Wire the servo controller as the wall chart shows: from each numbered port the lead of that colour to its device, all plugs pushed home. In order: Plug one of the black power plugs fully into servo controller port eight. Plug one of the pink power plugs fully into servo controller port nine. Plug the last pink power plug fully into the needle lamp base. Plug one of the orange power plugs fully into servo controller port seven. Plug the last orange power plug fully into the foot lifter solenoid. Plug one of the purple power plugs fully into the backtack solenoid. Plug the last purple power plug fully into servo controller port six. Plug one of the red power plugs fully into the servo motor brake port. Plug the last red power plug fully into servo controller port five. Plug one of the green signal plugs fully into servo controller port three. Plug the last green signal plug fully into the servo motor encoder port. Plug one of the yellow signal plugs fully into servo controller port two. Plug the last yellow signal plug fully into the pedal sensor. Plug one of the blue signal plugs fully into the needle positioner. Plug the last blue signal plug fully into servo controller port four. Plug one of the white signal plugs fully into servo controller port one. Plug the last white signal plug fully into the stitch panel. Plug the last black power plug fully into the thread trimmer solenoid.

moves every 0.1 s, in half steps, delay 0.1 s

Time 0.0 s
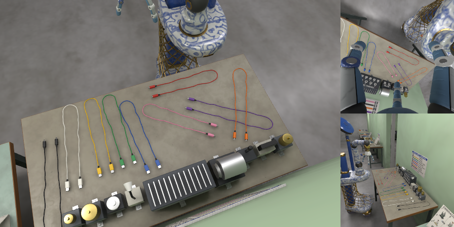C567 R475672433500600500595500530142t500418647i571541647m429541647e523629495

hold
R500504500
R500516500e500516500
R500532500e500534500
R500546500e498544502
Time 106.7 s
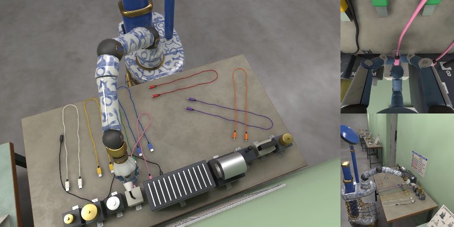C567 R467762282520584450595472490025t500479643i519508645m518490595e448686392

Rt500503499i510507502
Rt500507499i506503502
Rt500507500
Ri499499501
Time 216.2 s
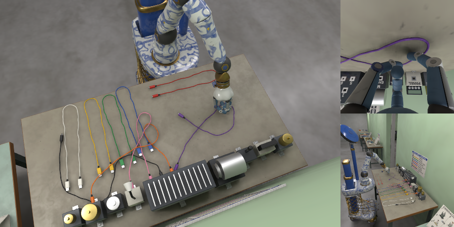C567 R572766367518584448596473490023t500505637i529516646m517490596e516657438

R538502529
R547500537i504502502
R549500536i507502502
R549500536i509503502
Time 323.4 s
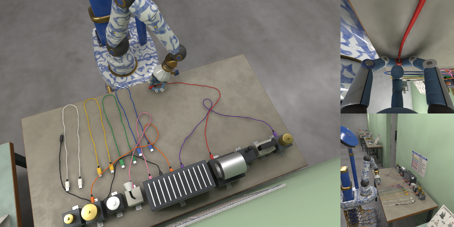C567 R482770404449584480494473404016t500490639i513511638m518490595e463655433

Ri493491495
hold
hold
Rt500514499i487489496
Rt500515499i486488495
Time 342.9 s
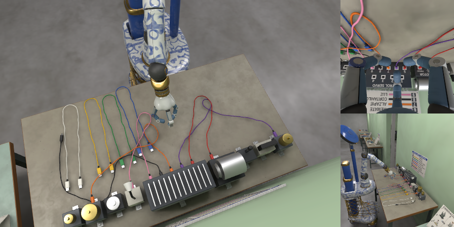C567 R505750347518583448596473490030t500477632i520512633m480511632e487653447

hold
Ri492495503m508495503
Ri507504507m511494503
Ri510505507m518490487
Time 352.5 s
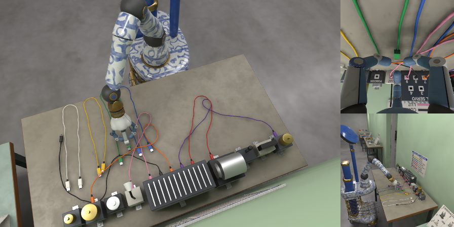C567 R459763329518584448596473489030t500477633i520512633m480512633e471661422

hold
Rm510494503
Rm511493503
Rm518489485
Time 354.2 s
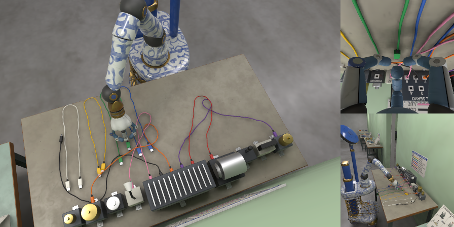C567 R459764328518584448596473489028t500477633i520512633m518490595e471662421

R503526486500502500500
R501524492
R500520498
hold
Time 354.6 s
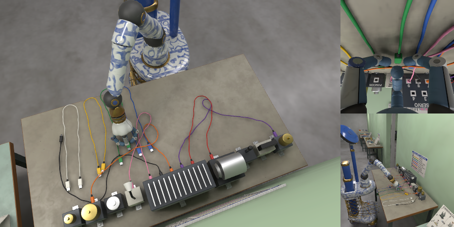C567 R459768325517584448595473488028t500477633i520512633m518490595e469664417

hold
R500502500
hold
Rt500501504i490494503
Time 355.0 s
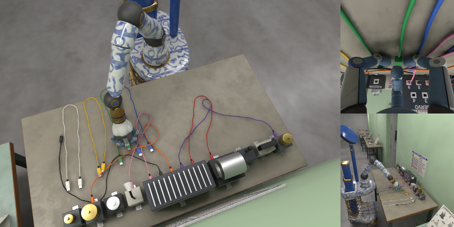C567 R459770325517584448595473488028t500477633i519512632m518490595e468665416

Rt500513509i489493503
Rt500514508i488492500
Rt500514506i485490494
R504504498t500517502i485486491
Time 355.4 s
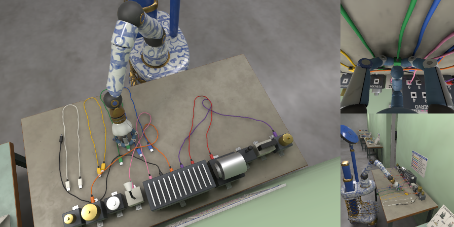C567 R459770325517584448595473487018t500486641i513511638m518490595e468664416

Rt500520498
Rt500527489
Rt500530480
Rt500521486
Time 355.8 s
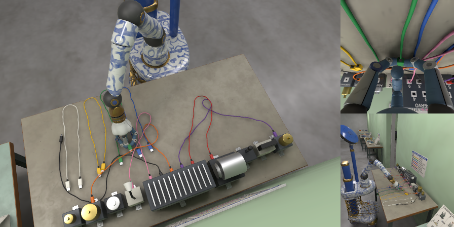C567 R458769325516583447596473487015t500496646i512518642m518490595e469664417

Rt500510492
Rt500500497
hold
hold
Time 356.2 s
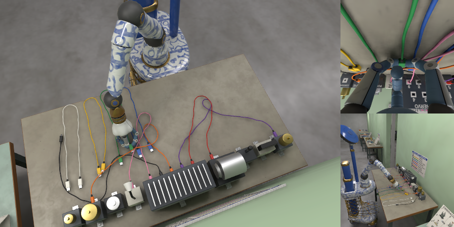C567 R459769324517583448595473488015t500497644i513519641m518490595e469664416

R496496504
R495484508
R492472521
R492460533t500510493
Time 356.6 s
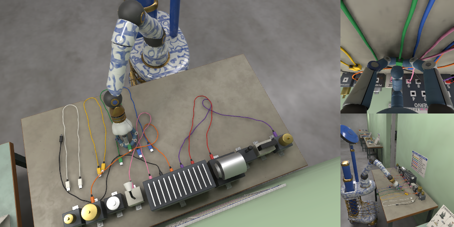C567 R459768325517584448595473488016t500490646i510514640m518490595e469664418

R502446522
R516434503t500513492
R539432487500502500500t500517490
R559436480t500521488
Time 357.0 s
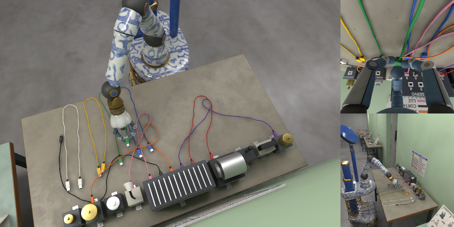C567 R459757329517584448595473488016t500488646i508513639m518490595e473659426

R572446473500502500500t500524485
R580458468
R584468464500502500500
R583476458
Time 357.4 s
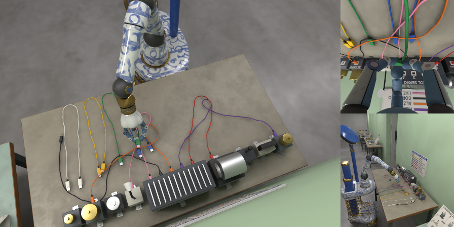C567 R474745324516584447595473486015t500492645i507517639m518490595e480657429

R580486450500502500500
R574494448
R551498458
R524500472498500500500
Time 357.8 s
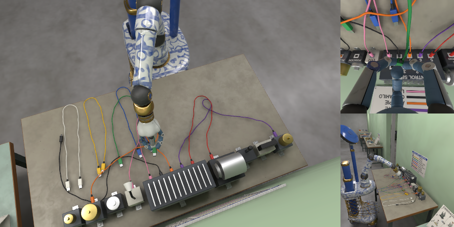C567 R491742314515584448595474485015t500492645i507517639m518490595e486659423

R507500487
hold
hold
hold
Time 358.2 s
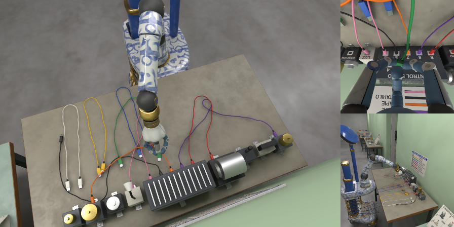C567 R494742310515584447595474485015t500492645i507517639m518490595e487661420

hold
R504504496498492504500
R505508492497484508500
R507508489497480508500
R507508487497478510500
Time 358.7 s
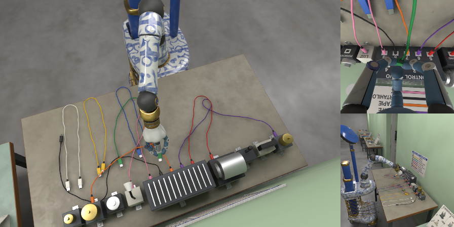C567 R495743309515583447597476491015t500492645i507517639m518490595e487661419

R511514481495474512500
R514520475493472513500
R516518469495478508500
R516514467498488504500
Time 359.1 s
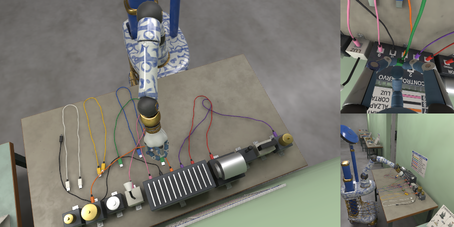C567 R497746305518583447598485509015t500492645i507517639m518490595e485664414

R512508471498496502500
R508502477
R505498484
R503500490500500500500
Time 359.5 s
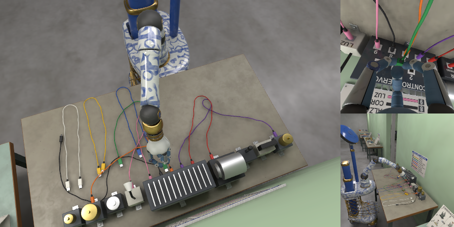C567 R500748299519583447598487515015t500492645i507517639m518490595e486667409

hold
hold
hold
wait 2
R500500500498500506500
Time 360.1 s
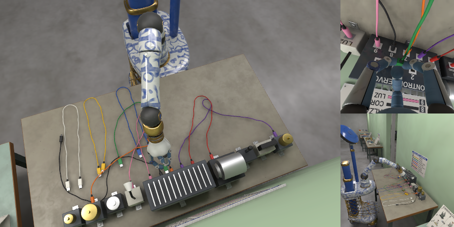C567 R500748298519583447598487515015t500492645i507517639m518490595e486668408

R502500498499500512500
R504498496
R504498494500500504500
R503500492
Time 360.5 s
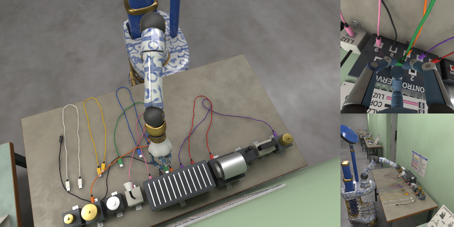C567 R501748298515583447598492515015t500492644i507517639m518490595e488668408

R505500492
R505500490
R507498487
R507500487
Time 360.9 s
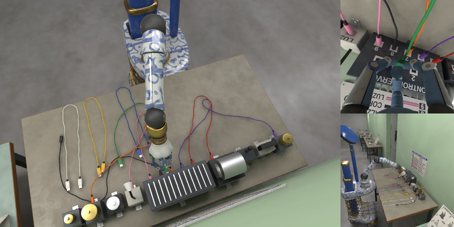C567 R501748296514584447599493515015t500492644i507517639m518490595e489669406

hold
hold
R504500496t500482500i513506499
Rt500481501i520500502
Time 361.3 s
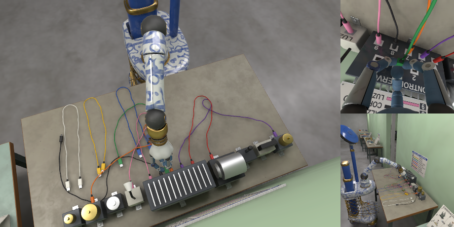C567 R502748295514584447599493515015t500492644i507517639m518490595e489670406

Rt500481500i526498504
Rt500494497i517500506
Rt500505497i503500505
Rt500509498i495499503
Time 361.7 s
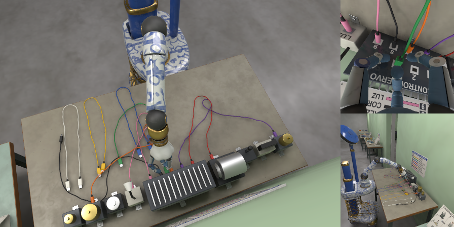C567 R502748295514584447599493515038t500473643i531516642m518490595e489670405

Rt500508499i493498502
Rt500504500
Rt500502500i498499501
hold
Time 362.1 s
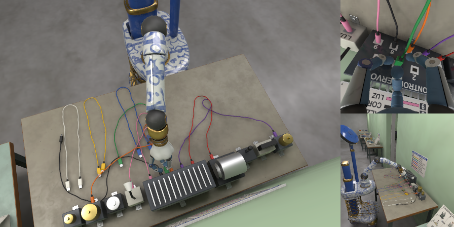C567 R502748295514584447599493515029t500483641i525515646m518490595e489670405

hold
R498500502502508494500
R496500506505516486500
R497500508505520482500
R497502508505520482500
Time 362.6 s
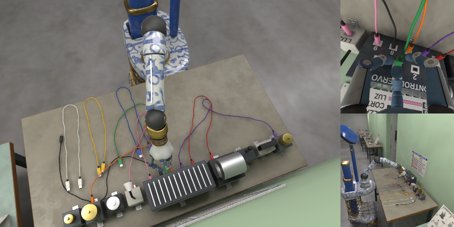C567 R502748295515584447599488510028t500483641i525515647m518490595e489670406

R497500510507522481500
R495500512507522481500
R497500508505516488500
R498500502502506494500
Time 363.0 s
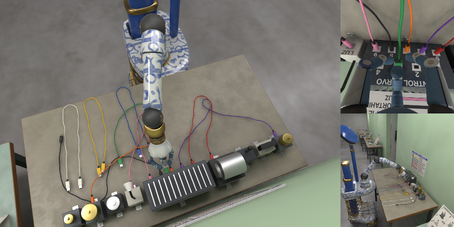C567 R501748297518584448596475493028t500483641i525515647m518490595e488669407

hold
hold
hold
Rt500512500i488493502
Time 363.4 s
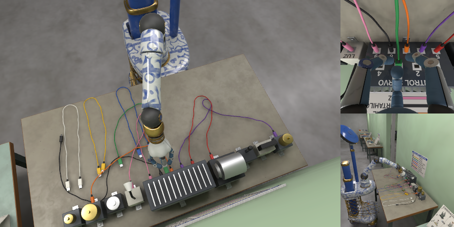C567 R501748298519583448595472490028t500483641i525515647m518490595e488668407

Ri483490497
Rt500509500i481489494
Rt500508497i480488490
Rt500513492i479487488
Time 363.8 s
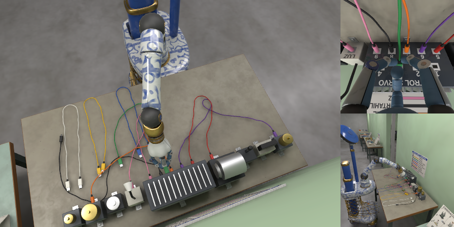C567 R501748298519583448596472490013t500492643i513508646m518490595e488668407

Rt500515489i478487485
Rt500515489i478486483
R504498498500500500500t500515489
Rt500516488
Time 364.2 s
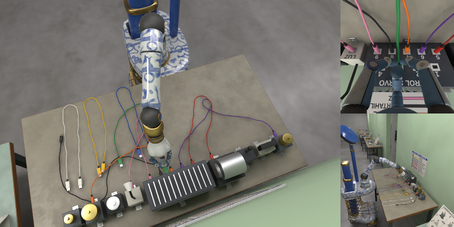C567 R500748298519584449596472490010t500494642i510508646m518490595e488668407

hold
R504498496
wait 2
R508496493
R510494493
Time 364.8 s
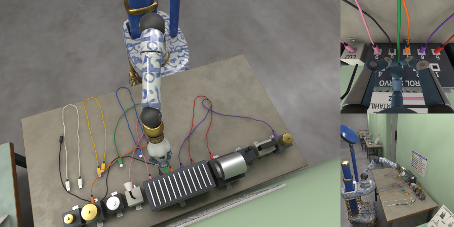C567 R500748298519584449596473490010t500494641i510508645m518490595e488668407

R513494489
R515494485
R517496483
R517496481t500505499
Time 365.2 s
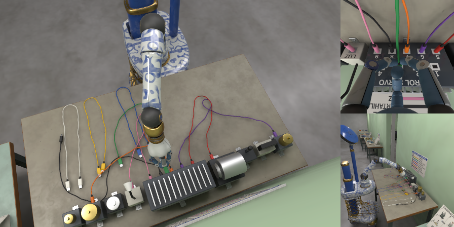C567 R501748298518584449596473489010t500493642i510507645m518490595e488669407

R517498481t500510495
R517498481t500517489
Rt500522486
Rt500525484
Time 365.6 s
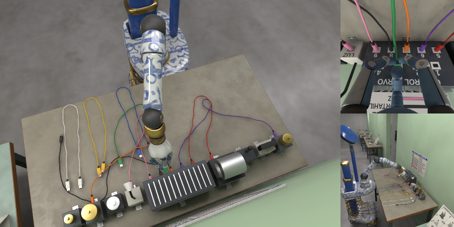C567 R502748297518584449596473489013t500489644i512503645m518490595e489669406

Rt500528482
hold
hold
R513496487
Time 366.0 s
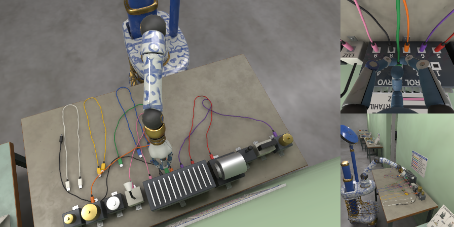C567 R501748297518584449596473489011t500493644i511507645m518490595e489670406

Rt500493500i494496495
Rt500482499i512506498
Rt500481500
Rt500482498i509511497
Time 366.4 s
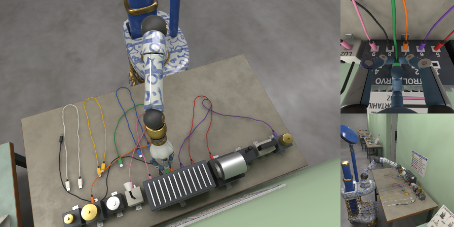C567 R503747295519584449596473490022t500480643i516507643m518490595e489670406

Rt500494497i515511501
Rt500505498i510506503
Rt500510500i506502504
hold
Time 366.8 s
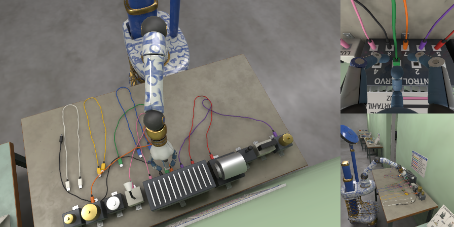C567 R503748295519584449596472490038t500474641i530518645m518490595e489670405

hold
Rt500502500
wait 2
R498494504
R497486510
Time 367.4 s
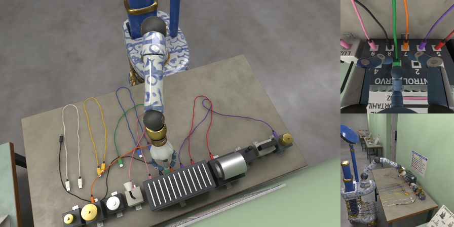C567 R503747295519584449596472490034t500480642i530517646m518490595e489670405

R494476521
R488470533
R482466550
R478466560
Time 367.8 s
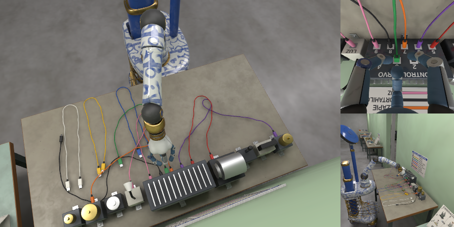C567 R501742301519583448596472490034t500480642i530517646m518490595e488666410

R479472562
R480482554
R487492537
R492498521
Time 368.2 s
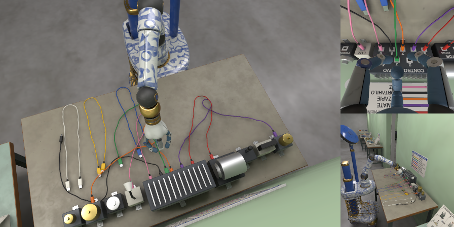C567 R497737313519583448596472490034t500480642i530517646m518490595e486660422

R497500508
R498500502
hold
hold
R479500510t500502496i487493490m491505517
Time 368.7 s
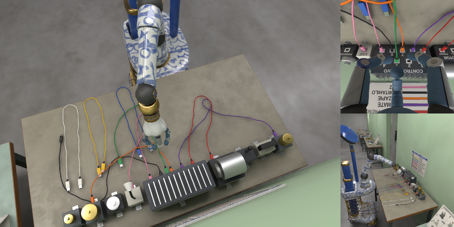C567 R496737314519584448596472490034t500480642i530517646m518490595e486659424

R453504518500498500500t500497491i490494486m464521536
R427514516m464521533
R408528509500496500500m472516520e477504490
R400538504e472512478
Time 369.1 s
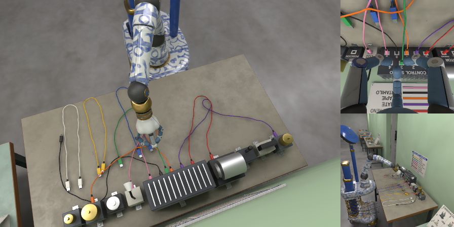C567 R487738317519583448596472491019t500478634i519511634m493504626e483658426

R400544498500498502500e464516471
R401550493500498502500
R407554489500496500500
R413562486500496500500
